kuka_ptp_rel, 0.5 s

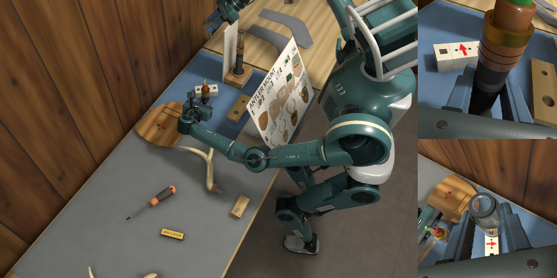R joints 125 47 -114 92 -79 42 16, 619 -182 330, 67 39 -63, 50 -87 0, 32. L joints 59 6 -41 39 -72 78 -87, 588 -30 81, -10 -94 -34, -99 11 0, 30. Torso joints 368. Base. Camera 294 907 1187, 17 -55 -82, -96 -27 -1

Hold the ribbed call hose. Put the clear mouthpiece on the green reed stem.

R: PTP_REL {A1 1.03, A2 -14.17, A3 -4.77, A4 3.81, A5 -15.52, A6 -4.26, A7 28.91}
R: GRIP(0.1)
L: PTP_REL {A1 -0.03, A2 -0.01, A3 0.01, A4 -0.04, A5 0.01, A6 0.00, A7 -0.07}
L: GRIP(0.5)
